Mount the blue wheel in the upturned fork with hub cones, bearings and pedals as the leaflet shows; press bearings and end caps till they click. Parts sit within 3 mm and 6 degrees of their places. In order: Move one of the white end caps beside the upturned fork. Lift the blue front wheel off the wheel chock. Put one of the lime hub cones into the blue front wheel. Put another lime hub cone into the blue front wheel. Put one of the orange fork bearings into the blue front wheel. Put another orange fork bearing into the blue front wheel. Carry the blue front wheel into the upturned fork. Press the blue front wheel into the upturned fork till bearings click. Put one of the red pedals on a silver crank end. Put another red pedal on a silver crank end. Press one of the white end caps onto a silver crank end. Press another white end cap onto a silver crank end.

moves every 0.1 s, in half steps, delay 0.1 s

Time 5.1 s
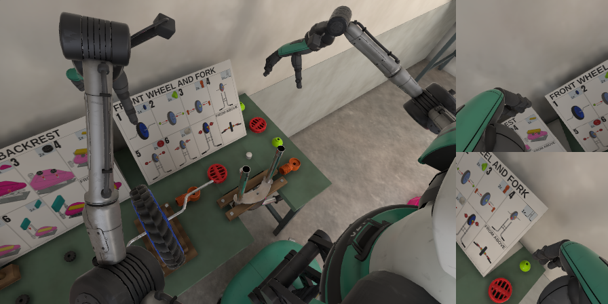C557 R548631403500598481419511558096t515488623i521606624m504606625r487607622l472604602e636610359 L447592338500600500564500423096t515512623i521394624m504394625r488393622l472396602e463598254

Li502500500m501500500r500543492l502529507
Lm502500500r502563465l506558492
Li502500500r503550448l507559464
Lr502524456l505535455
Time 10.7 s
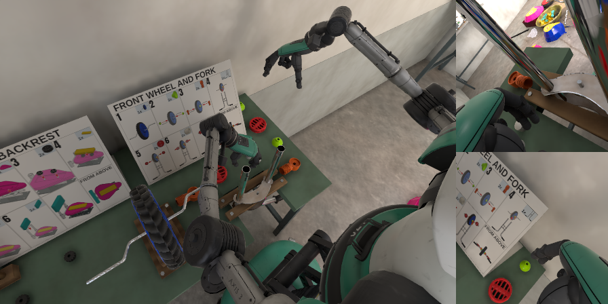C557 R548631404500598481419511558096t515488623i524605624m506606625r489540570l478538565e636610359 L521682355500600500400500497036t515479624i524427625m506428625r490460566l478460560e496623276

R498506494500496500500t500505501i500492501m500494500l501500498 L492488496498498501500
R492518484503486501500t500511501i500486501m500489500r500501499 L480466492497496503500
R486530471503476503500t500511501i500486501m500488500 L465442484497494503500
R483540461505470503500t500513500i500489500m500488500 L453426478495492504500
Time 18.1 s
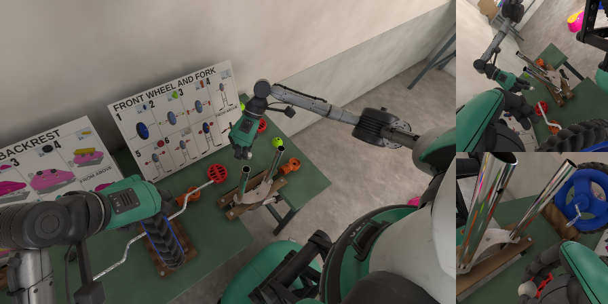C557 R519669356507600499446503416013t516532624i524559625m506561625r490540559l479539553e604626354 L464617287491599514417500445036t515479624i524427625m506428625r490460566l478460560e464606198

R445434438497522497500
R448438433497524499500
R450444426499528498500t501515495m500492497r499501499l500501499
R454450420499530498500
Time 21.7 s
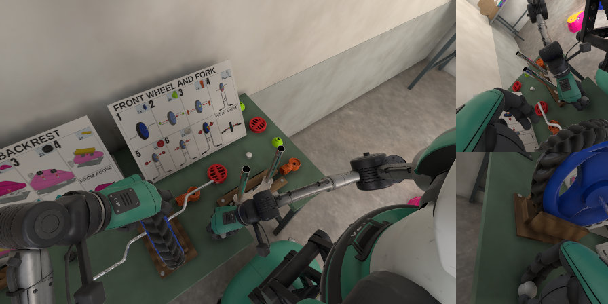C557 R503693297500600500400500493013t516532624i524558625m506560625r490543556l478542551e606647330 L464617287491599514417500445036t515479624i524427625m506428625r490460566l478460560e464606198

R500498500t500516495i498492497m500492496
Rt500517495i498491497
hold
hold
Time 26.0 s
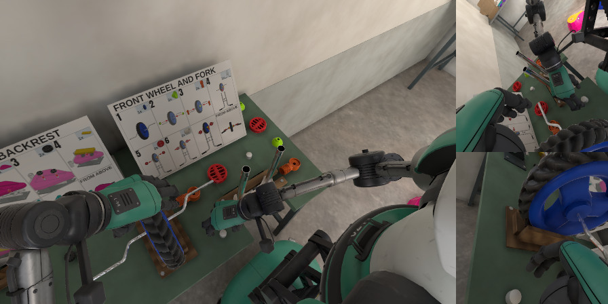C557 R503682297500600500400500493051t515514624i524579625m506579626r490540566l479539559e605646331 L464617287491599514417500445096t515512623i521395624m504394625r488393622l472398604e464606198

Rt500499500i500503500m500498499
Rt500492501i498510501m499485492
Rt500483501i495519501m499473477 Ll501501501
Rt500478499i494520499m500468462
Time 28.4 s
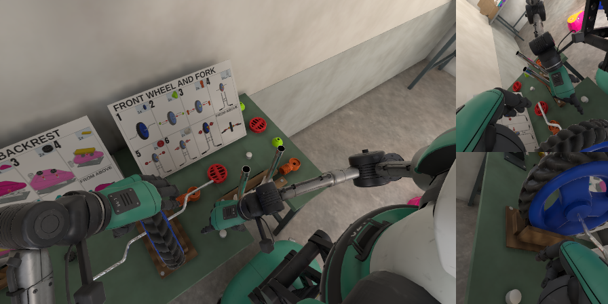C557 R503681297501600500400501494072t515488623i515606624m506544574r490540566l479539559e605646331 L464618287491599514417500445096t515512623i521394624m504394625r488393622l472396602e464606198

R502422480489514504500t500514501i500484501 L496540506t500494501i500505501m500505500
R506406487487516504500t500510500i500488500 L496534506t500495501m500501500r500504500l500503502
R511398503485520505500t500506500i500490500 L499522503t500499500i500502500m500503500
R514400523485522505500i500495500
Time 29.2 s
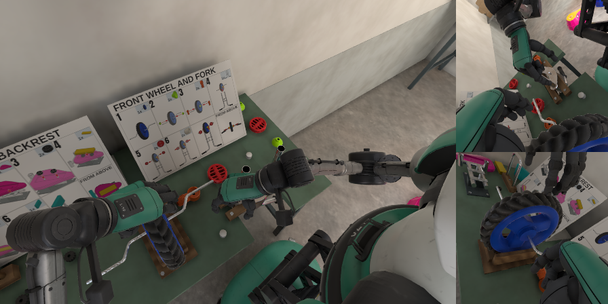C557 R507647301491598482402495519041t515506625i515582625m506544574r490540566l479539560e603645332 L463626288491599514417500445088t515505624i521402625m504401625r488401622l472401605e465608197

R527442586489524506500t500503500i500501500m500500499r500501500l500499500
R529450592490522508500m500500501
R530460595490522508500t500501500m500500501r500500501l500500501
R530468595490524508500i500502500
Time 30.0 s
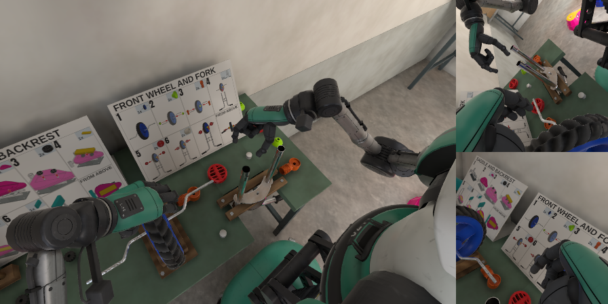C557 R517629340473593473415491552035t515512625i515581625m506544574r490541566l479539559e616641339 L463626288491599514417500445088t515505624i521402625m504401625r488401622l472401605e465608197

R532502601494524506500
R531510599494524506500
R531514599496524506500
R531520599496524506500
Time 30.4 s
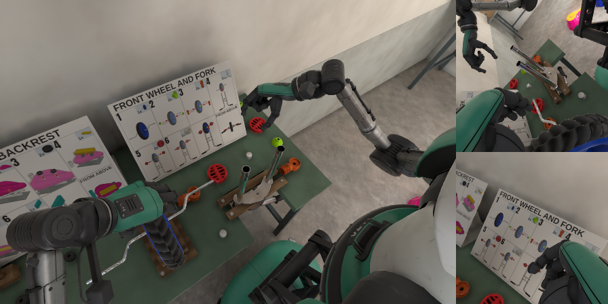C557 R523629361465590474426490566035t515512625i515581625m506544574r490541566l479539559e623640339 L463626288491599514417500445088t515505624i521402625m504401625r488401622l472401605e465608197

R531528597495524504500
R529536594495526504500
R527540592497526503500
R525546588497526503500
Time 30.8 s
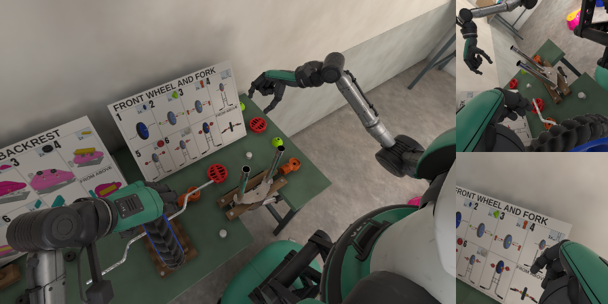C557 R528635382458587477439491578035t515512625i515581625m506544574r490541566l479539559e627640339 L463626288491599514417500445088t515505624i521402625m504401625r488401622l472401605e465608197

R524554585497526503500
R522560583497526503500
R519564580498526501500
R515568575498526501500
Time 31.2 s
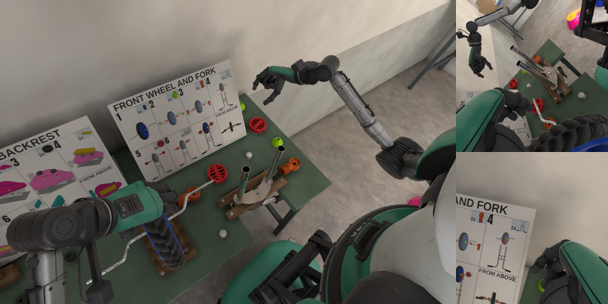C557 R533646401452586482454493589035t515512625i515581625m506544574r490541566l479539559e627641338 L463626288491599514417500445088t515505624i521402625m504401625r488401622l472401605e465608197

R509574571497526499500
R506578568497526499500
R498582564497526497500
R493584559497526497500
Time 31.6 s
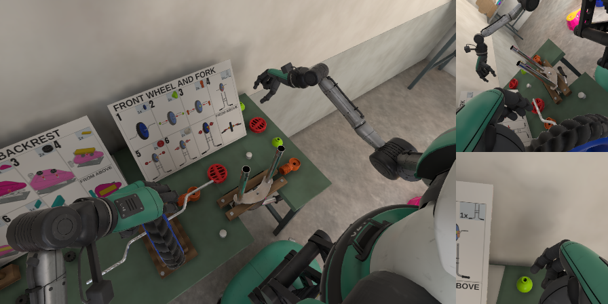C557 R535663419449586489473496596035t515512625i515581625m506544574r490541566l479539559e619642338 L463626288491599514417500445088t515505624i521402625m504401625r488401622l472401605e465608197

R485584556498524494500
R479582551497524492500
R476564542498520494500
R477544527501514496500
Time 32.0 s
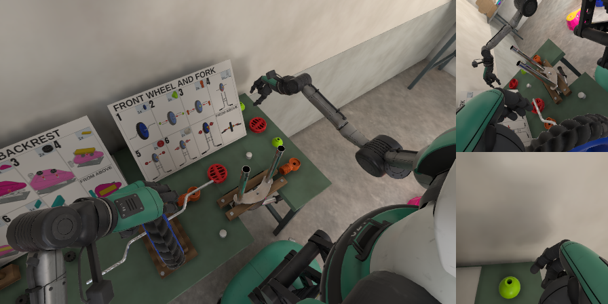C557 R532679430451587494488500599035t515512625i515581625m506544574r490541566l479539559e610641340 L463626288491599514417500445088t515505624i521402625m504401625r488401622l472401605e465608197

R487522513501506496500
hold
hold
hold
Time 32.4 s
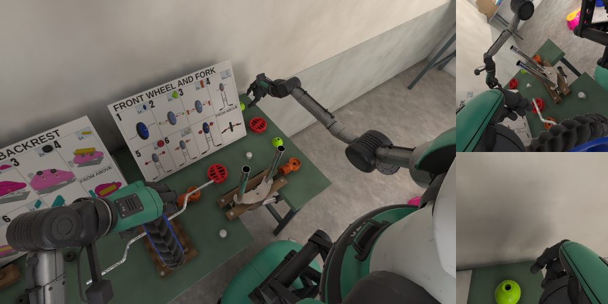C557 R530685433453588497494500600035t515512625i515581625m506544574r490541566l479539559e604639342 L463626288491599514417500445088t515505624i521402625m504401625r488401622l472401605e465608197

hold
hold
R497500499
hold
hold
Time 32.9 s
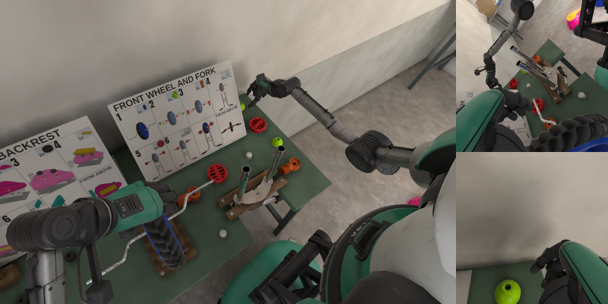C557 R529685433453588497494500600035t515512625i515581625m506544574r490541566l479539559e604639341 L463626288491599514417500445088t515505624i521402625m504401625r488401622l472401605e465608197

hold
R492506501 L499512503t500495500i500505500m500505500r500504500l500502501
R482514502 L497528505
R474522504 L496540506t500495500i500505500m500505500r500504500l500502501
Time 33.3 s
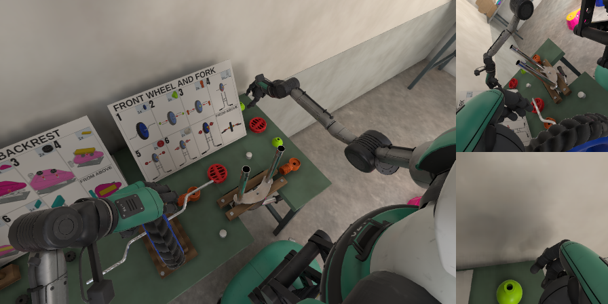C557 R528686433453588497494500600035t515512625i515581625m506544574r490541566l479539559e603639342 L463628289491599514417500445083t515502624i521404625m504403625r488403622l472402605e465609197

R474528504 L494544506t500495500i500505500m500505500r500504500l500503501
R479530501 L496548508t500495500i500505500m500505500r500504500l500503501
R483530499 L498544507t500495500i500505500m500505500r500504500l500502501
R487524500 L497534505t500495500i500505500m500505500r500504500l500503502
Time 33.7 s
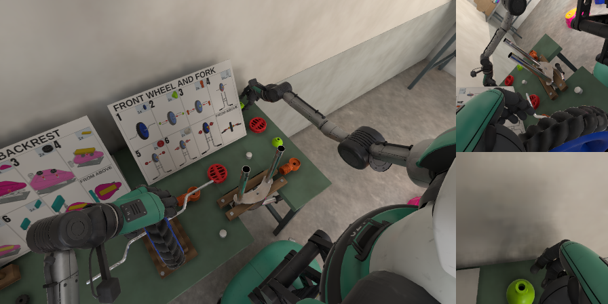C557 R523692434453588497494500600035t515512625i515581625m506544574r490541566l479539559e598636343 L462638290491599514417500445071t515496624i521411625m504410625r488408622l472405607e467612197

R493516498 L497524503t500495500i500505500m500505500r500504500l500509502
R496506499 Lt500496500i500505500m500505500r500504500l500503501
L500504500t500496500i500505500m500505500r500504500l500504501
Lt500496500i500505500m500505500r500505500l500506500
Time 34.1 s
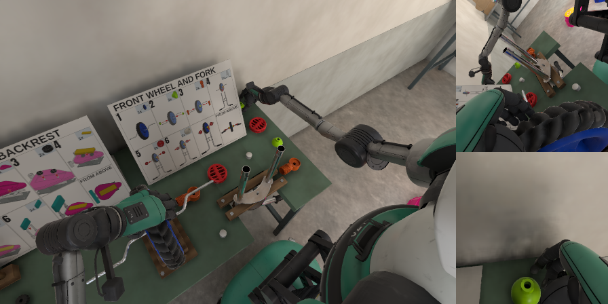C557 R522695434453588497494500600035t515512625i515581625m506544574r490541566l479539559e595635343 L462642291491599514417500445060t515491624i521417625m504416625r488412622l472411609e468613197

Lt500496500i500505500m500505500r500505500l501507501
Lt500496500i500505500m500505500r500505500l500505500
Rt500501500i500499500 Lt500496500i500505500m500505500r500505500l500505500
R499504498500502500500t500505500i500495500 Lt500496500i500505500m500505500r500505500l500504500
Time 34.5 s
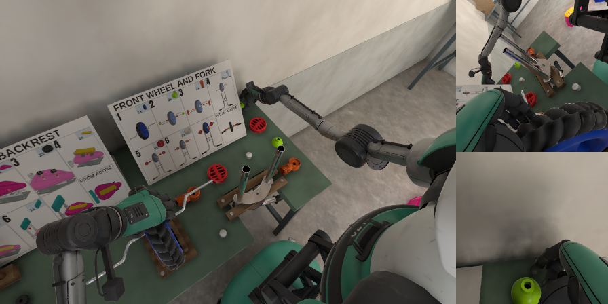C557 R522695434453588497494500600035t515512625i515581625m506544574r490541566l479539559e595635343 L462642291491599514417500445050t515487624i521422625m504422625r488418622l472418609e468613197

R500504500499502503500 Lt500499500i500501500m500501500r500505500l500505500
R500502500498500501500i500495500 Lt501480497i500510499m500504499r500507500l500505500
Rt500504500i500495500 Lt503462490i500518496m500509498
R500502500t499504500i500495500 Lt505453483i500525493m500513496r500507499
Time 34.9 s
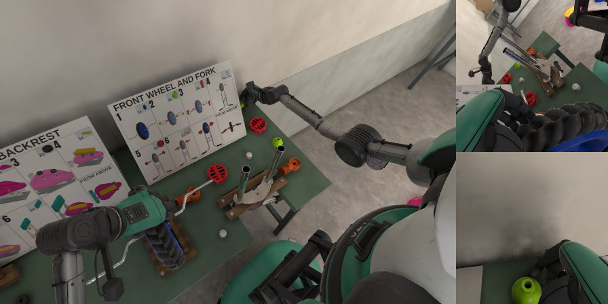C557 R521695434453588496494501600029t516516625i515576625m506544574r490541566l479539559e594635344 L461642291491599514417500445046t515484624i521424626m504423625r488424622l472425609e468613197

Rt499504500i500495500 Lr500508498
Rt499505500i500495500 Lt504453482i499528492m500516496l500504500
Ri500495500 Lt504454482
Rt499506500i500495500
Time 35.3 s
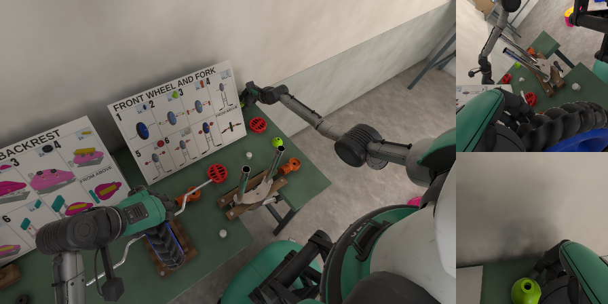C557 R522695434453588496494501600024t516518625i515571626m506544574r490541566l479539559e594635344 L461642291491599514417500445044t516483624i521424626m504423625r487424622l472427609e468613197

Rt499506500i500494500
Rt499503499i500497499 L500500500502500499500
Rt500508498i501493498m500500499r500500498l500500499
Rt500512497i501489497m500500497r500500497l500500497
Rt500514497i501488497l501500497
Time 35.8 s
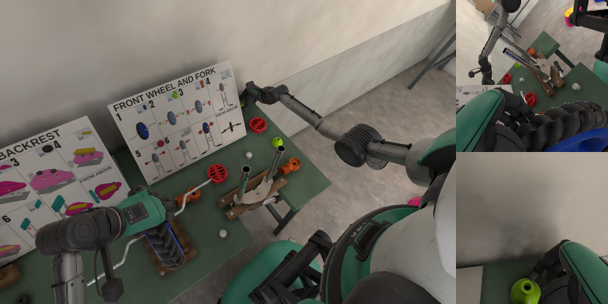C557 R521695434453588496494501600021t516520625i515568625m506544574r490541566l479539559e594635344 L461642290490599514416500445044t516483624i521424626m503424625r487424622l472429609e468613197

R500490500i501488497m500500497r500500497 L501492502
R500476500m500500497r500500497l501501498 L501482502
R500466500t500509499i501490498m500500497l500500498 L503466501
R502466499t501505499i501494499m500500497r500500497l500500498 L502450499
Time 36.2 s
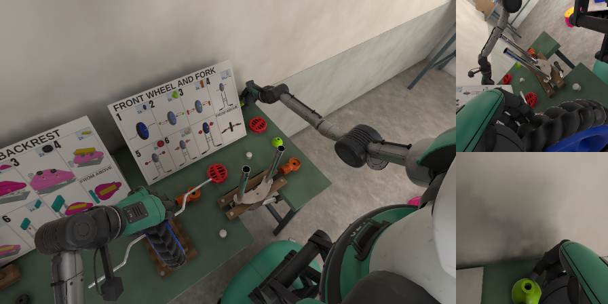C557 R521693434453588496494501600019t515522624i515568625m506544570r490541562l479539556e595635343 L461641291491599514417500445044t517483625i521424626m503424626r487425622l472429609e467613197

R502476499m500500497r500500497l500500498 L501432497t501454482
Ri501495499m500500497r499501498 L501422497
Rl500501499 L500432500
L501450502
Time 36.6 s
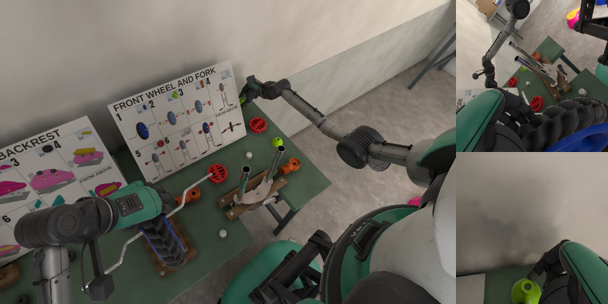C557 R522688433453588496494501600020t516521624i515568625m507544566r490541559l479540553e596636343 L461627290491599514417500445044t517483625i521424626m503424626r487425622l472429609e464610200

R500498500 L500470500
hold
Lt500453482m501516495
L502496499
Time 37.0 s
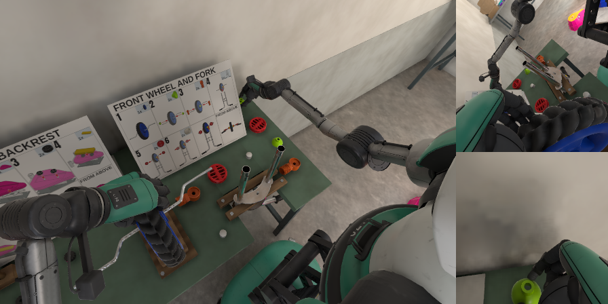C557 R521688434453588496494501600020t516521624i515568625m507544565r490541559l478541553e596636343 L461622291491599514417500445044t517483625i521424626m503424626r487425622l472429609e464609202

hold
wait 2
R502500499
L502494499
hold
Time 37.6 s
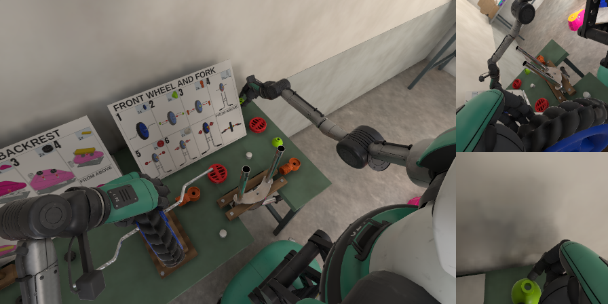C557 R521688434453588496494501600020t516521624i515568625m507544565r490541559l478541553e596636343 L461622291491599514417500445044t516483625i521424626m504424626r487425622l472429609e464609202

R503498501 L502496499t500453482r501506499
hold
R502496499 L502494499
R500486500e497488499 L502484499501500502500e501490502
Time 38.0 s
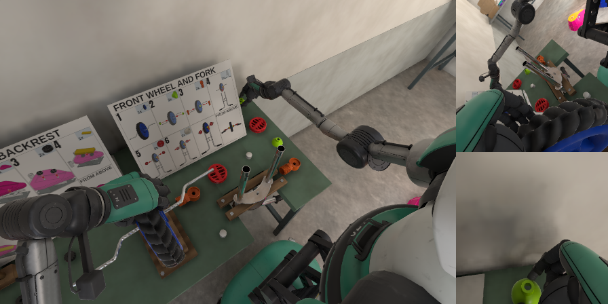C557 R522688434453588496494501600020t516521624i515568625m507544565r490541559l478541553e597636343 L461622291491599514417500445044t515483625i521424626m504424626r488425622l472429609e464609202

R500470500e494470496 L502468499e503478503
R500452500e492454494 L501452497503500501500e506466504
R501446497e491450492 L503444497e504464507
R501448497e492450494 L501446497e505462509
